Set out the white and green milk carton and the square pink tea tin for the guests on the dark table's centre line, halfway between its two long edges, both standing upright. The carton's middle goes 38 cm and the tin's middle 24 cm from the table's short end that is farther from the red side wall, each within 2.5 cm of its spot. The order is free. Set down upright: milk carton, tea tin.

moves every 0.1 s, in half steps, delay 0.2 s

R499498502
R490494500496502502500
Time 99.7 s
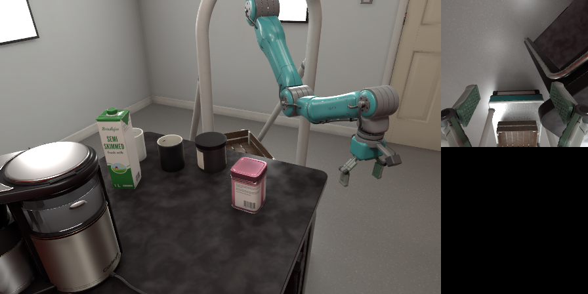C528 R594626431500600500404500471096

R477490497492508504500
R459486493487514507500
R444482490480518509500
R432476491477520510500
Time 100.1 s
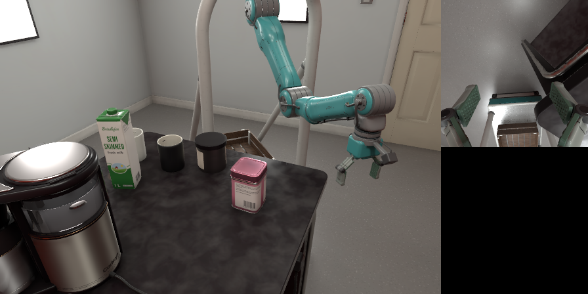C528 R590625430498600496403497475096

R425470494477524510500
R419464496477526507500
R413458499478526505500
R412452504479526504500
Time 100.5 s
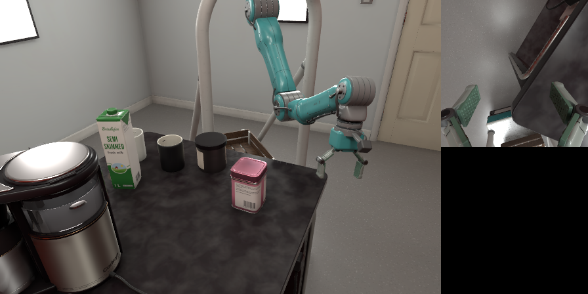C528 R575619428489597480401488494096

R410450507479528501500
R408450508479528501500
R410450509480526499500
R410448509481526498500
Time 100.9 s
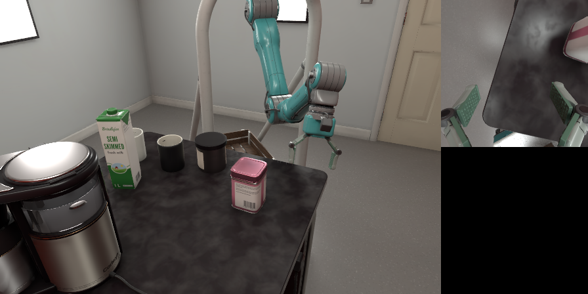C528 R555609428483593467402488516096

R410446509481526498500
R416450509481524498500
R421454508481522498500
R437462508484518497500
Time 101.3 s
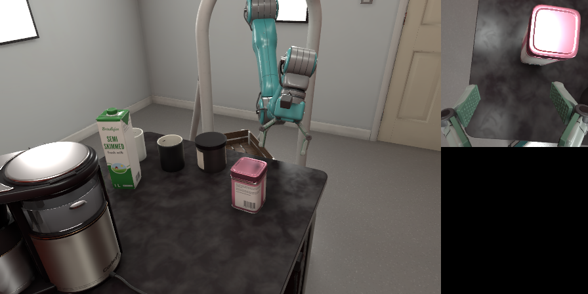C528 R535598430477587457407494537096

R457472506488512498500
R476484504493506499500
R490492502
hold
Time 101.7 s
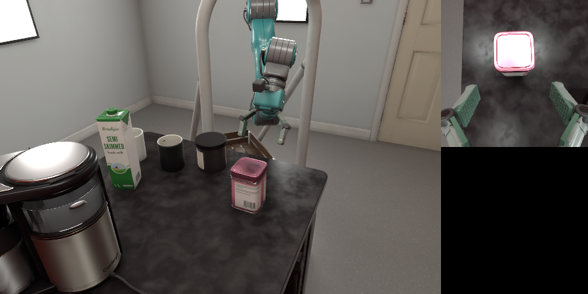C528 R522591431474583451412500548096

R500498503
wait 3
R500496503
R502494504
hold
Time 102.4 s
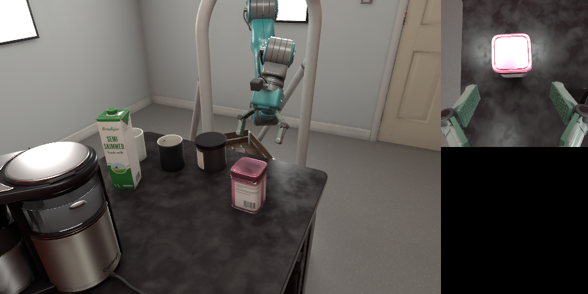C528 R522591431473583451412500548096

hold
R498500499
R494512488
R489526473
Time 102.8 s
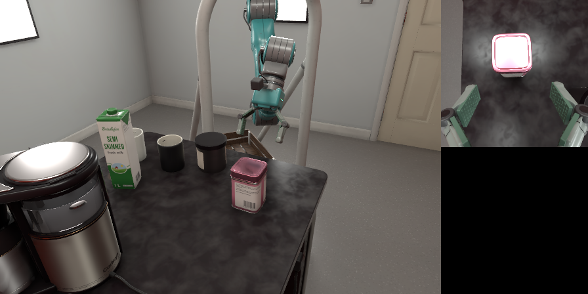C528 R522590431473583451412500548096

R481540459
R476550450
R477548453
R479538462
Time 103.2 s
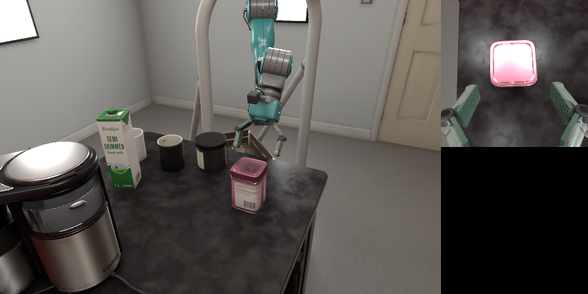C528 R519598424473583451412500548096

R483526473
R488518483
R496508492
hold
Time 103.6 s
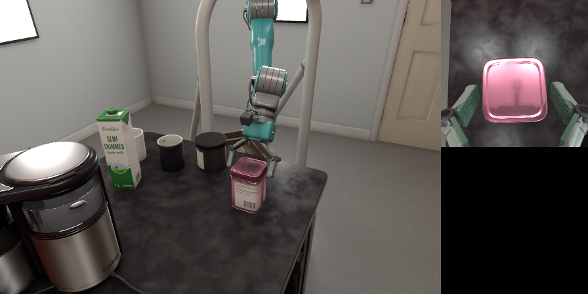C528 R515606415473583451412500548096

hold
R499496502500500500481
hold
hold
R500498503
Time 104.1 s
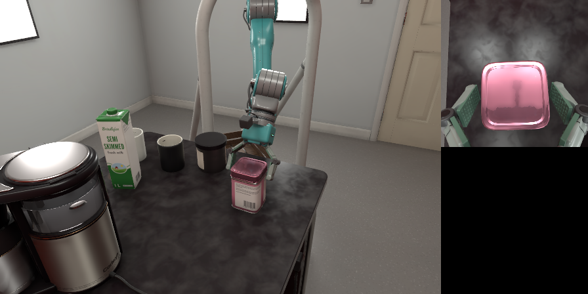C528 R514607415473583451412500548096

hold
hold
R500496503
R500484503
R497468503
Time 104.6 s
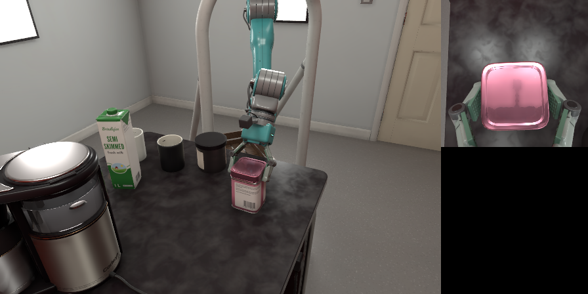C528 R514607415473583451412500548081

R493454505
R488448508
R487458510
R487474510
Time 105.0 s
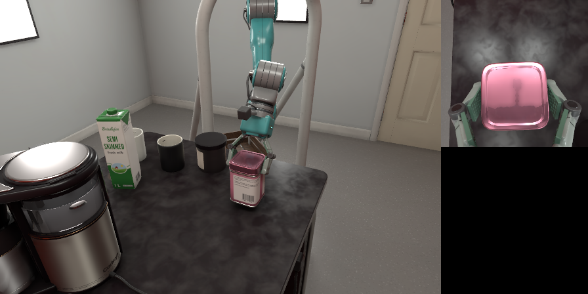C528 R513600415473583451412500548082

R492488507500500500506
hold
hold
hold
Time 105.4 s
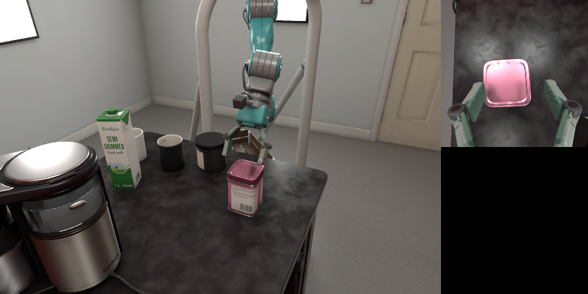C528 R511596416474583451412500548082

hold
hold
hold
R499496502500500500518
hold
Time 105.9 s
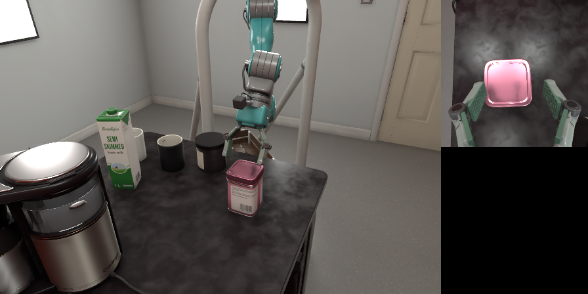C528 R511596416473583451412500548078

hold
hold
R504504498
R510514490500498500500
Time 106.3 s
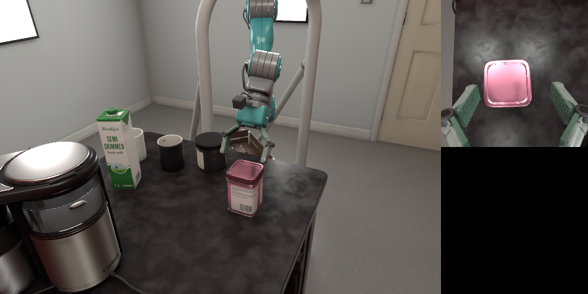C528 R511596416473583451412500548096

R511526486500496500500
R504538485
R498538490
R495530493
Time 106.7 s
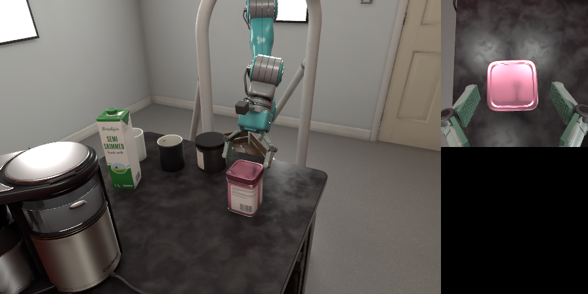C528 R512599414474583451411500547096

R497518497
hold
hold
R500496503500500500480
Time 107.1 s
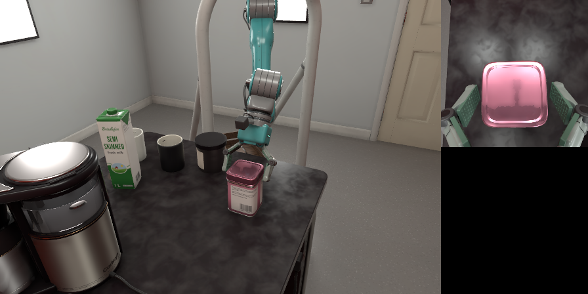C528 R512607412474583451411500546096

hold
hold
hold
R500498500
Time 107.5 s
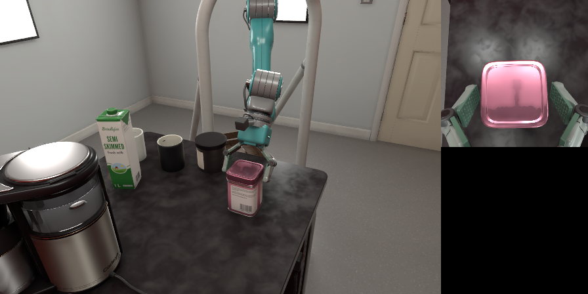C528 R512607412474583451411500546096

hold
R499496502
R500482503500500500494
R497466503
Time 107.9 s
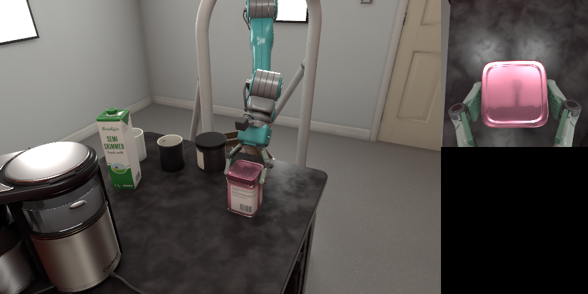C528 R512607412474583451411500546081

R492454507
R487450510
R487458510
R490474510
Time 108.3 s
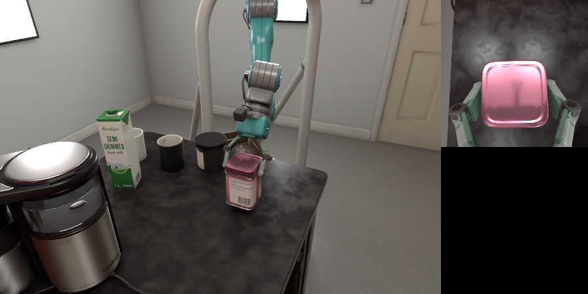C528 R511600413474583451411500546081

R494486508
hold
hold
hold
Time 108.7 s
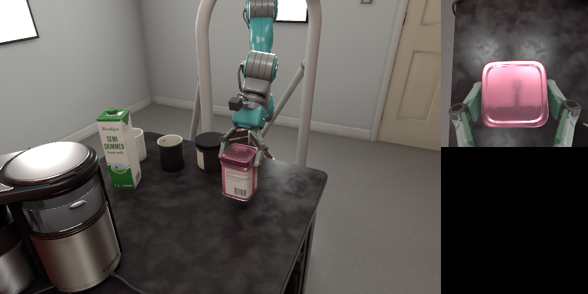C528 R509595414474583451411500546081

R484496510499498502500
R464498522499496502500
R444500534498494499500
R430500541500492500500
R422498545500492500500
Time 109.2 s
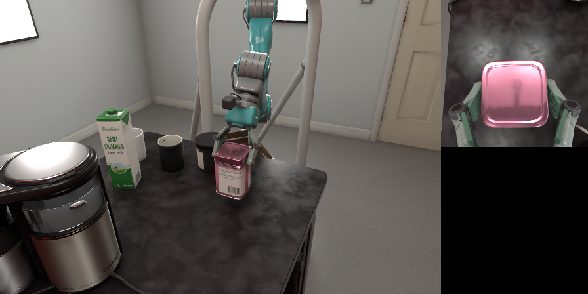C528 R503596417475583450410500544081

R420500548500492500500
R418504550500490500500
R420506548500490500500
R428508547500492500500
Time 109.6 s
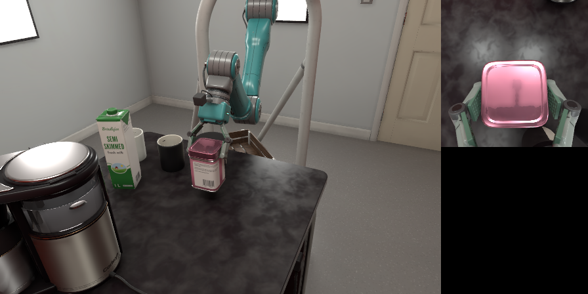C528 R486597427479583448408500538081

R444512544502494501500
R464522532502496501500
R481528521500498500500
R493528512
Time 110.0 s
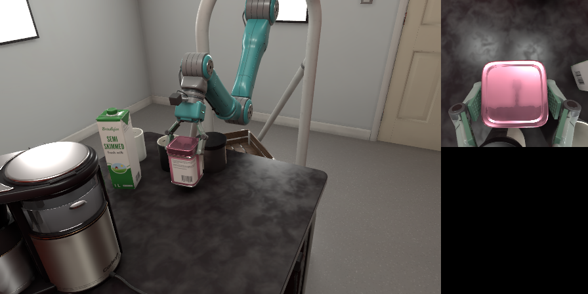C528 R471600436482583447405500532081

R501524506
R502512501
hold
hold
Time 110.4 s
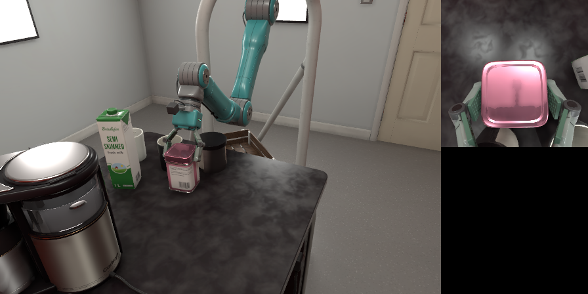C528 R470607438482583447405500532081

R500498503500498500515
hold
hold
hold
hold
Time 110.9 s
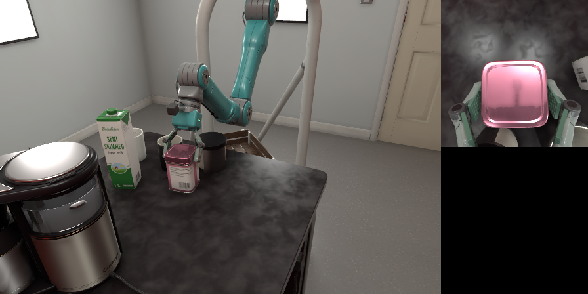C528 R470607438483583447405500531081

hold
hold
hold
R502474507
R504448514
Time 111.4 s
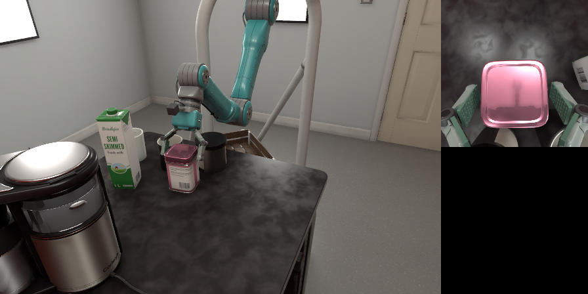C528 R470607438483583447405500531096

R502424517497498500500
R496410517497496500500
R480400515497494500500
R464398509494490501500
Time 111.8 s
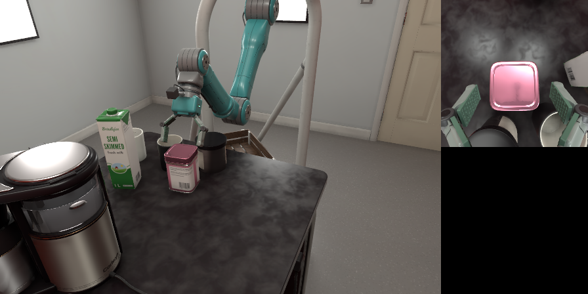C528 R470594440483582446405500530096

R455398508494488501500
R450402508494488501500
R443414510493488502500
R433430516493488502500
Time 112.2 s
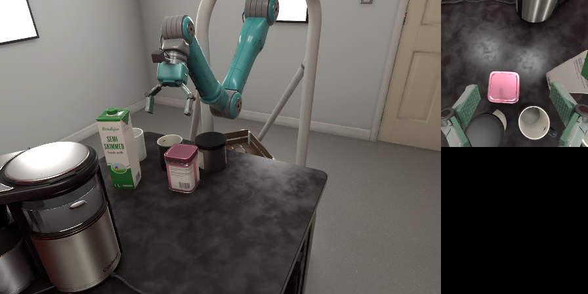C528 R462572442487580442403501523096

R418452521493490502500
R406470527493492502500
R406484527494492501500
R415490526494492501500
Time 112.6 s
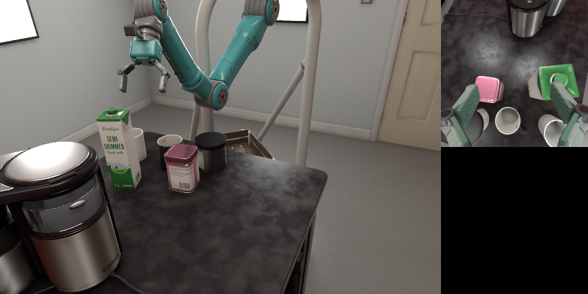C528 R445559446491577437401500514096

R434492521494494501500
R456496516
R478498508499500502500
R495496503499500502500
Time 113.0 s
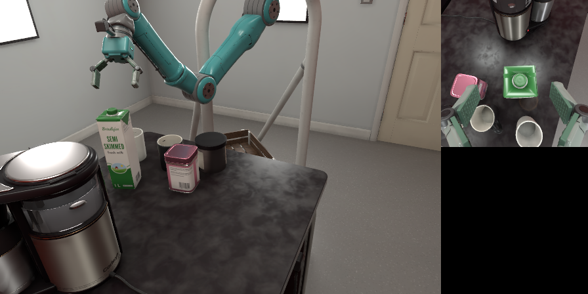C528 R428558450495575434400501509096

hold
hold
R502498504
hold
hold
